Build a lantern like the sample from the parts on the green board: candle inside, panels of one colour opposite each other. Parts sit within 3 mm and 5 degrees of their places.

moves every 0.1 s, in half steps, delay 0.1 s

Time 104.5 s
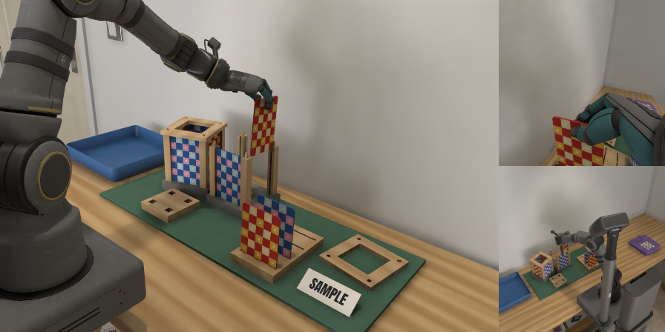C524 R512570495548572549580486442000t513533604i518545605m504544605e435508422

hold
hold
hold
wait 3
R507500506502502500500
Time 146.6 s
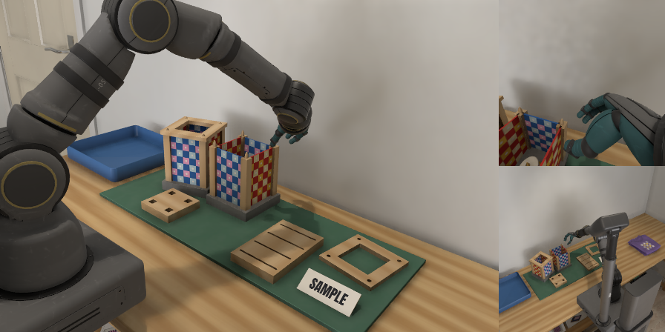C524 R523592490462580546575498566041t512513604i518566606m503566605e463518417

R567544374474502479500
R564548375472502479500
R564554377469502476500
R561556381467502476500
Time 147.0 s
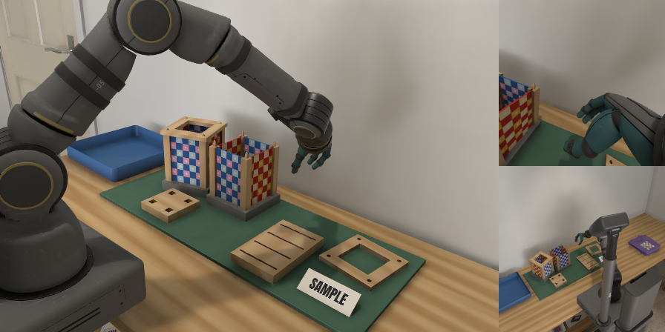C524 R534599470472590534576498565041t512512604i518566606m503566605e465518413

R559562382465502473500
R558568386465502473500
R557576388465502473500
R553582395467502476500e535528482
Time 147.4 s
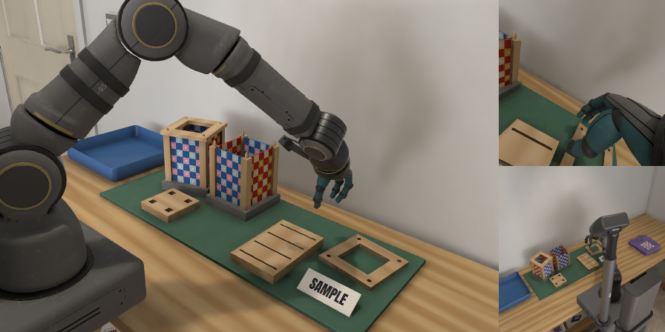C524 R544609451486597518576499565041t512512604i518566606m503566605e468520411

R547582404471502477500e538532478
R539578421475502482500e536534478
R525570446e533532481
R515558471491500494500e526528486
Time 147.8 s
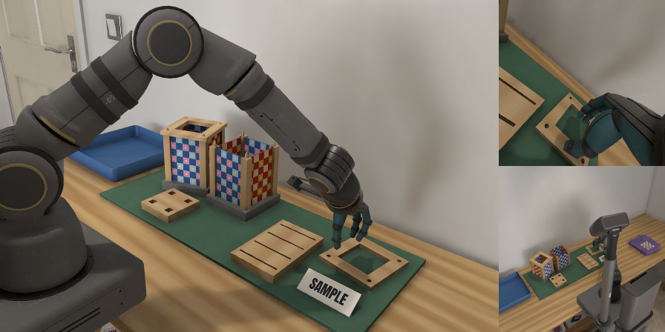C524 R552622436498600502577500564041t512512604i518566606m503566605e474525409

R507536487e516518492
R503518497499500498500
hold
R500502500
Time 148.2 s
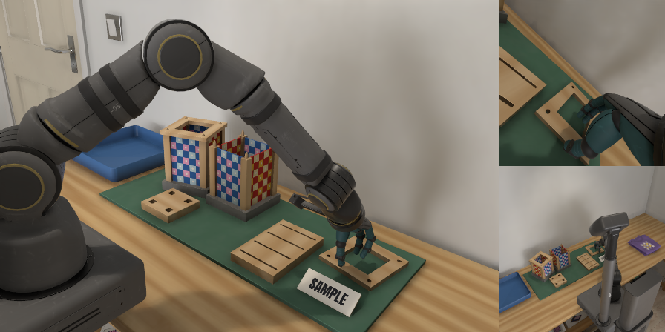C524 R553628434500600500577500564041t512512604i518566606m503566605e477528407

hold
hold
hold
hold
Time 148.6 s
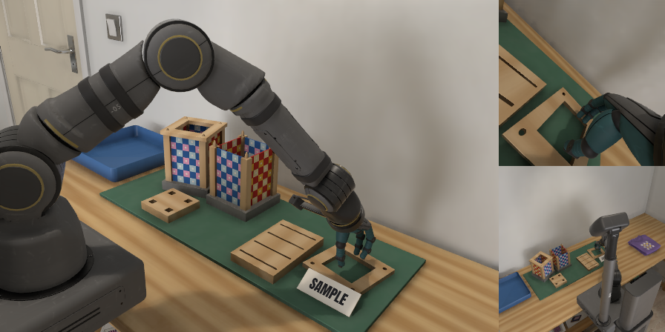C524 R553628434500600500577500564041t512512604i518566606m503566605e477528407

hold
R513500513
R530500528
R545500544
R554498550
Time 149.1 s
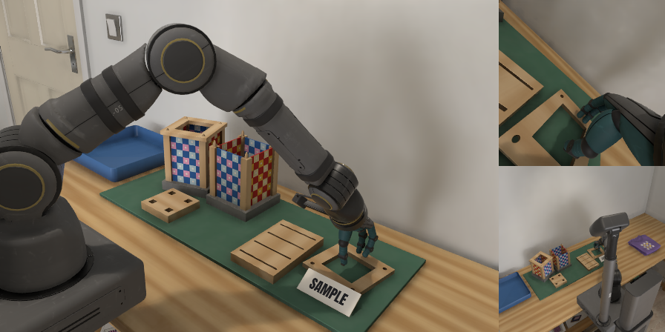C524 R555628436500600500577500564041t512512604i518566606m503566605e478530408

R552498549
R545498544500502500500
R530500530
R517500516
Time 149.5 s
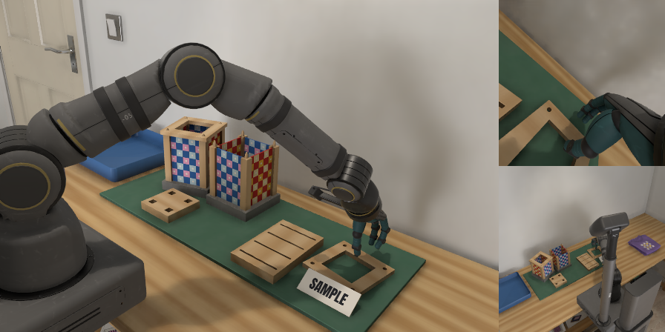C524 R563628443499600500577501564041t512512604i518566606m503566605e480537415

hold
R503498503500500498500
hold
hold
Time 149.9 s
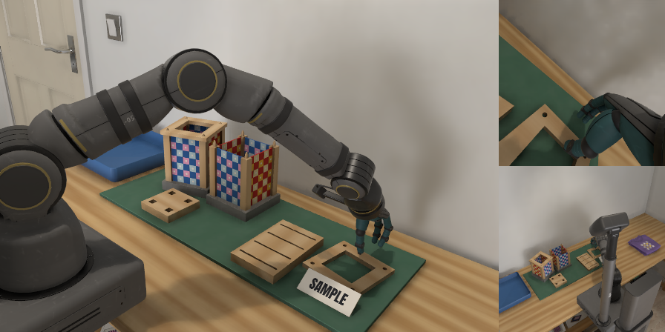C524 R565628445499600500577500563041t512512604i518566606m503566605e481540416

hold
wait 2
R500512500
R500526500t500503500i500496500m500497500
R500536500t500506500i500494500m500495500
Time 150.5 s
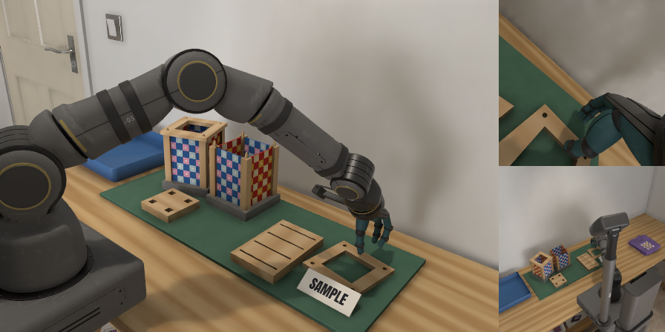C524 R565628445500600500577500563041t512512604i518566606m503566605e481540416

R500538500
R500526500i500494500m500495500
R500514500t500504500i500494500m500495500
Ri500494500m500495500
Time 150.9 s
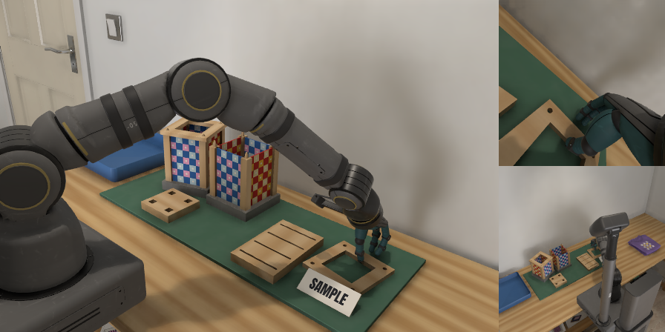C524 R565633445500600500578500563030t512517604i518559606m503561605e482543416

Rt500498500i500494499m500495500
Ri500494500m500495500
Ri500494500m500495500
Rm500495500
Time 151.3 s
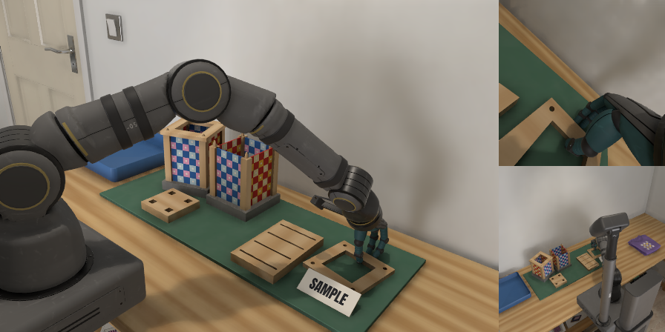C524 R565634445500600500577501563026t512515604i518552605m503555605e482543416

Ri500494500m500495500
Ri500499499m500495500
Rm500495500
Rt501506499i499495498m500499499
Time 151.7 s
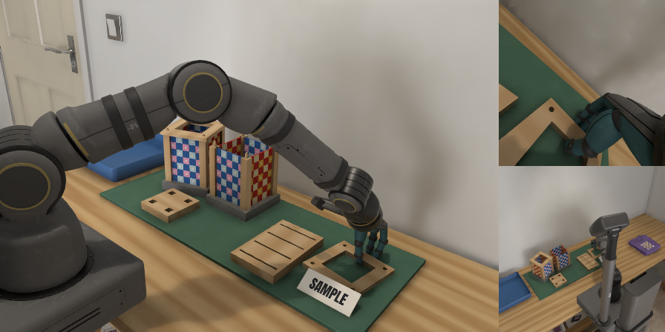C524 R565634445500600500577500563024t512513604i518549606m503550606e482543416

Rt501513498i499491497m501498498
Rt502519496i499487496m501496497
Rt502519497
Rm500495498
hold
Rt501518496
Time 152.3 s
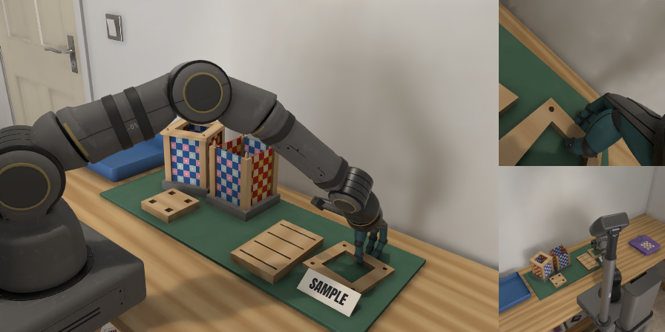C524 R565634445500600500578500563021t512515605i518548606m503549605e482543416

R500496500
R500478500
R500456502
R489436512500498500500
R474426525
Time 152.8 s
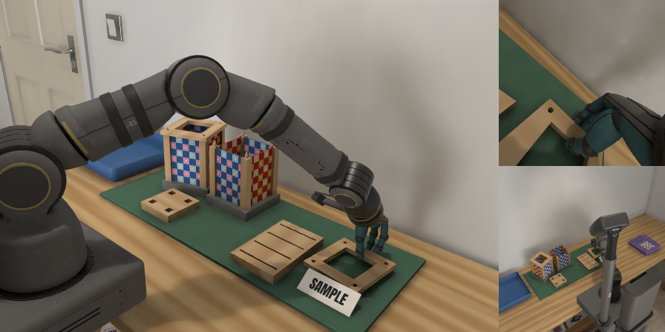C524 R565630445500600500577500563021t512516604i518549606m503550605e482542416

R453418544500496500500
R434412563500494500500e440424521
R422408576e431424523
R417408581500494502500
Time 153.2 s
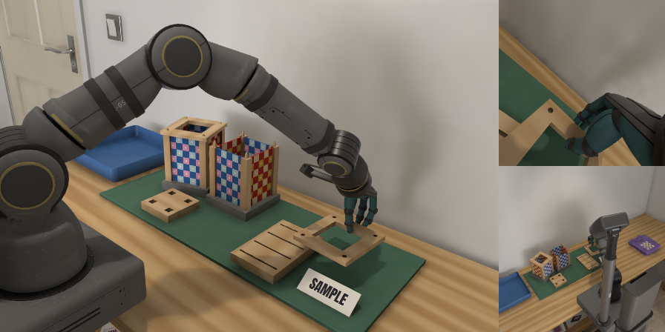C524 R558618452500600500576499565021t512516604i518548606m503550605e475532419

R415408583500492502500
R414410587500492502500
R413414589500492502500
R414418593
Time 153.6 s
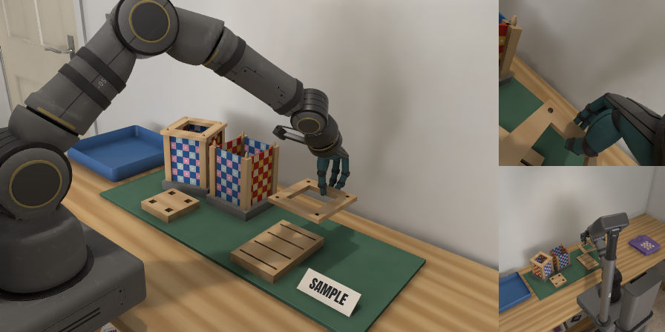C524 R544603465500600500573500568021t512516604i518548606m503550605e463521423

R415422597500494502500
R417428602500494500500
R416438605500494500500
R416448612500494500500e432504546
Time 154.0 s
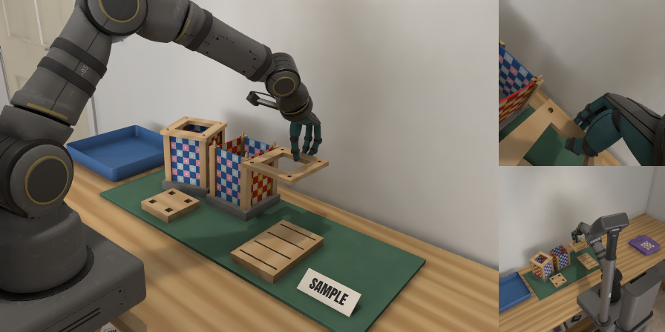C524 R531592481500600500571500570021t512516604i518548606m503550605e451516427

R415464616500492502500e433518556
R414480620500492500500e439528560
R420494615500492500500e448536556
R428504604500492500500e455540553
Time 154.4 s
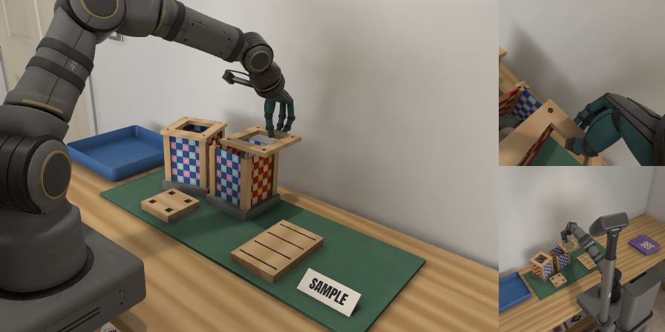C524 R518586499500600500568500573021t512516604i518548606m503550605e441518434

R449518576
R468528548500496500500
R485526521
R494516507
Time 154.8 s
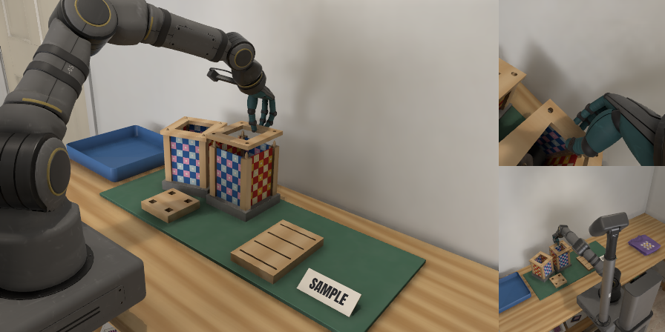C524 R510589511500600500566500575021t512516604i518548606m503550605e435523442

hold
Rt503518496
hold
hold
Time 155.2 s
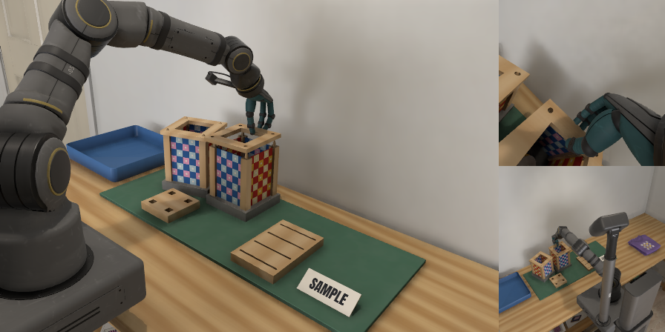C524 R509590511500600500566500575021t512515604i518548606m503550605e435524442

hold
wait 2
R504498501501500502500
R507500504503500505500
R509500504504502507500
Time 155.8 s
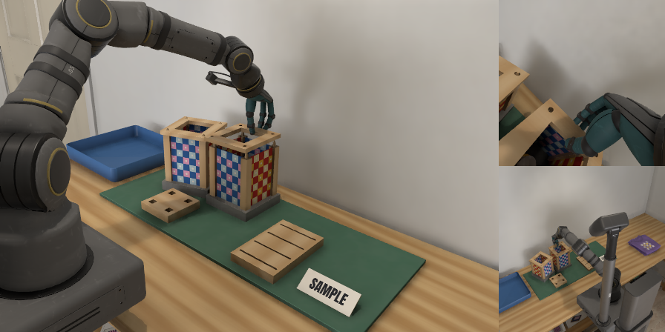C524 R509590511499600500566500575021t513515604i518549606m503550605e435524442

R511500505504502507500
hold
hold
R502498500501500502500
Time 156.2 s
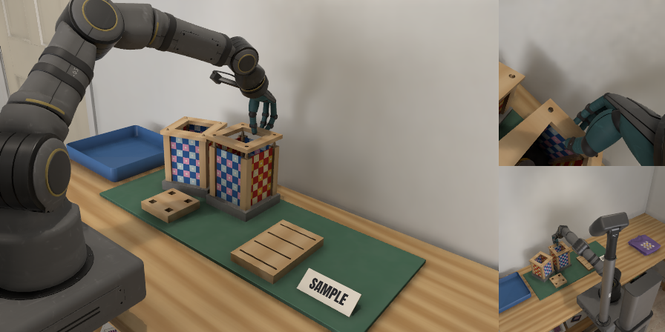C524 R511591512496600502567501575021t513515604i518549606m503550605e437525443

hold
hold
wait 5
R500502498
R500504500498500500500
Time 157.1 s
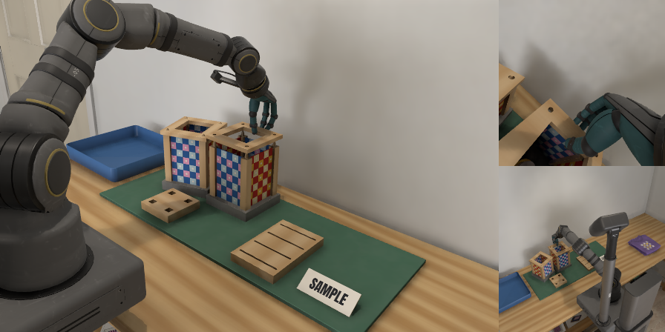C524 R511591512495600503567501575021t513515604i518549606m503550605e438525443

R500506500
hold
R500506498
R500506498
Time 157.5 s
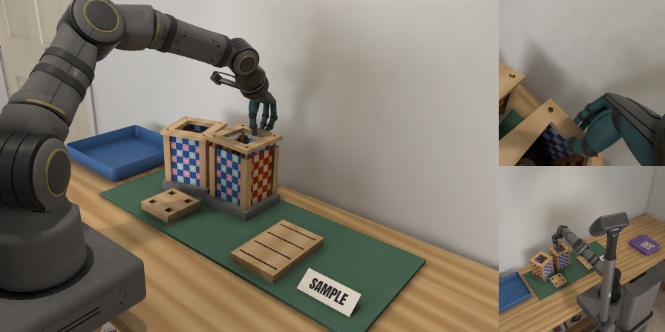C524 R511591513496600502567501575021t513515604i518549606m503550605e437526443

R500510498
R502512499
R502512499
R502512499
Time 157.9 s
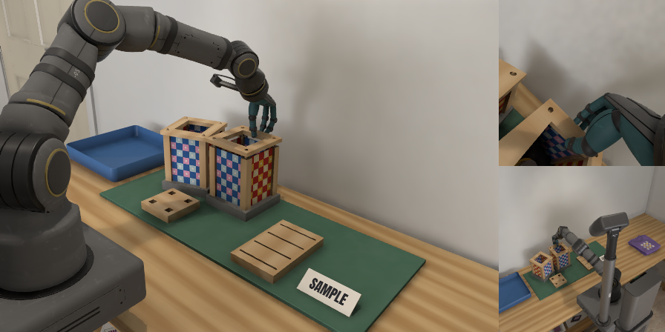C524 R510593512496600502567501575021t513515604i518549606m503550605e438526443

R500512498
R500514498t501518496
R500514498
hold
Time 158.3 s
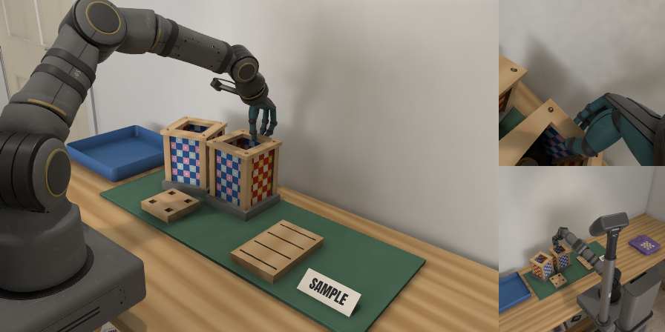C524 R511595512496600502567501575021t512515604i518549606m503550605e438527444

R502506500
hold
R500498498
R500498498
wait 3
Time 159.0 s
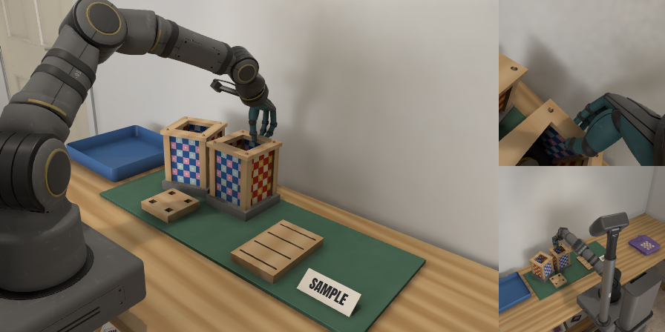C524 R511596512496600502567501575021t512515604i518549606m503549605e438527444

hold
Rt501513498i499492498m500497499
R500496500t500504500i500498500m500499500
R500480500t500499500i500501500m500501500
R502466499501500502500t500499500m500501500
R507466497508500510500t500498499i500502499m500502499
R514482495516500518500t500498500i500502500m500503500
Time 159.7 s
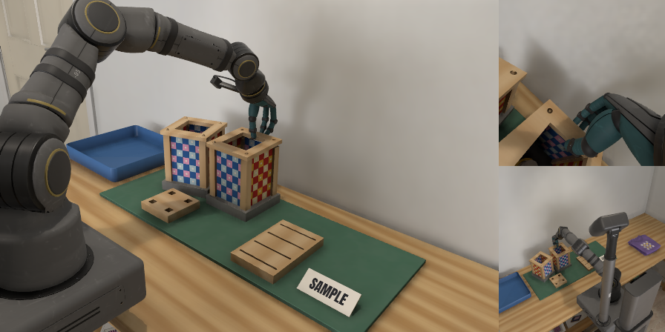C524 R510593512495600503567501575025t512513605i518550606m503551605e438526443

R518504494525500526500t500495500i500509500m500509500
R520516492530500532500t501492500i500516500m500515500
R519510490531502534500t501496500
R517494488531502534500t501500500i499509499
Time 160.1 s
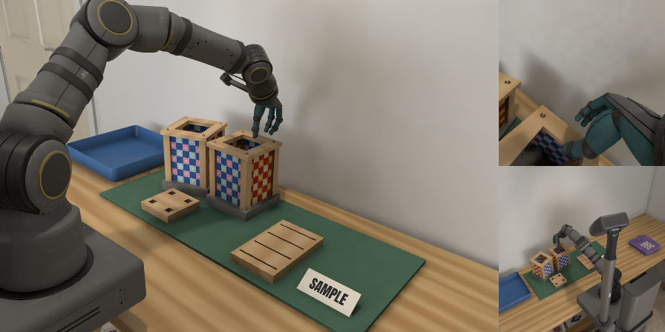C524 R512593512484598513567502575036t512510605i518558606m503559605e443525441

R515470487533502533500t500503500
R512452484533500534500t500504500
R512440482533500534500t500503500
R512436482533500534500
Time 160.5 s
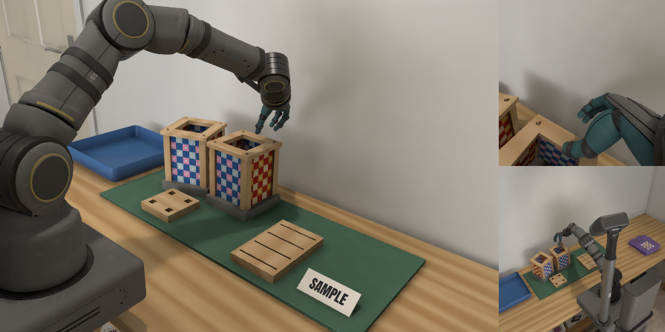C524 R514589511465588531567501574044t513510604i518566605m503567605e451524436

R515438481533500534500
R515440481531500534500
R514446483528500531500
R511456486525500526500
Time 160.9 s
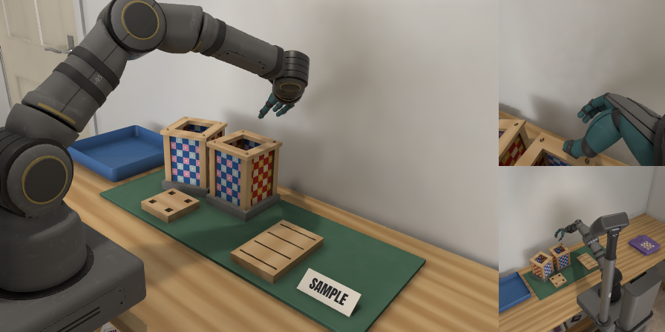C524 R516579508450574545567500574043t513512604i517566605m503567605e456523432

R508470492
R505484495510500511500
hold
hold
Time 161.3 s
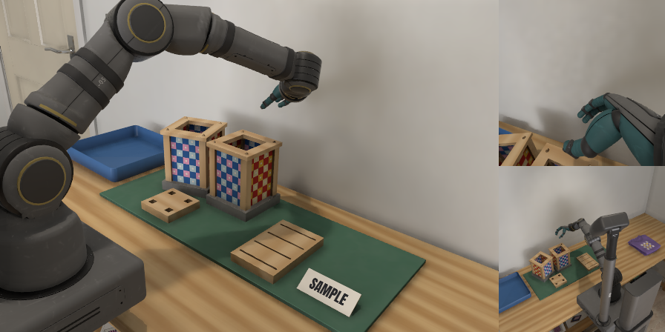C524 R516573507443564551567500574043t513512604i517566605m503567605e459523429

hold
hold
hold
hold
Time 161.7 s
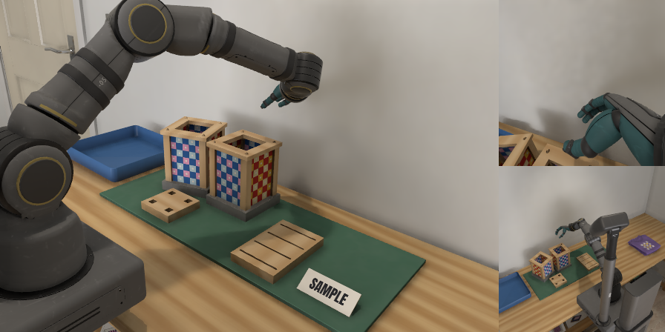C524 R517573507443564551567500574043t513512604i517566605m503567605e460524429

hold
hold
hold
hold
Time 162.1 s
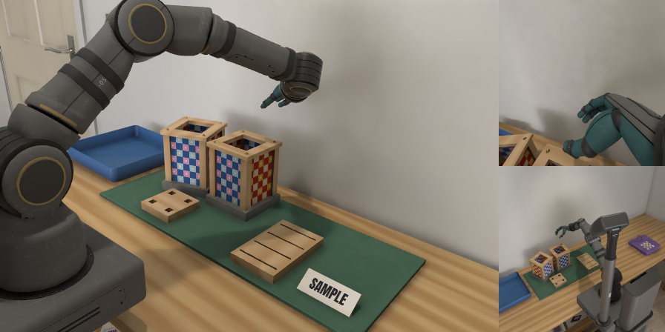C524 R517573507443564551567500574043t513512604i517566605m503567605e460524429

done
